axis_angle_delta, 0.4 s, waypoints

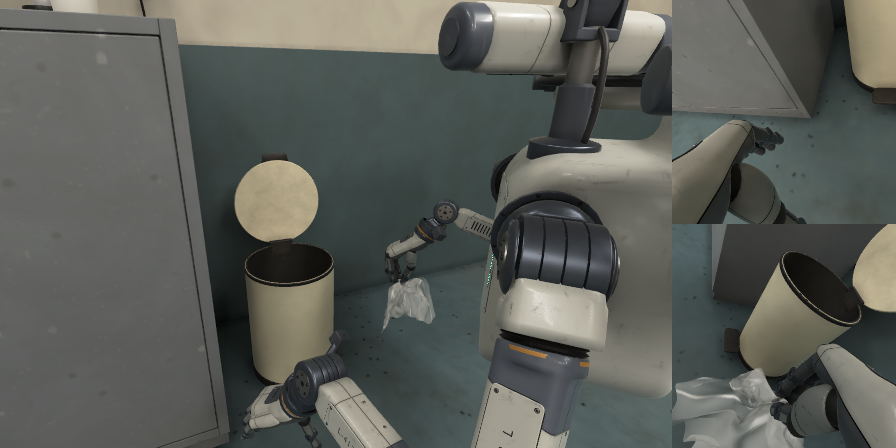R 289 -313 319, -3 7 -100, 99 15 -2, 0, tips 16 40 124, 22 52 126, 5 49 125, -13 47 121, -28 49 109. L 390 127 230, -7 -13 -99, -99 8 6, 96, tips 15 12 123, 21 -106 124, 4 -106 125, -13 -107 122, -28 -104 102. Camera 138 546 817, 33 -87 -36, -93 -36 1

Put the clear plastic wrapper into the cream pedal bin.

right position: 9.9 1.3 10.7; rotation: 0.21 0.00 -0.98 7.9; thumb: 0.4 3.1 -1.5; index: -0.2 -1.8 -0.8; middle: 0.0 -0.9 -0.5; ring: 0.0 0.0 0.0; little: 0.0 0.0 0.0
left position: 0.0 0.0 0.0
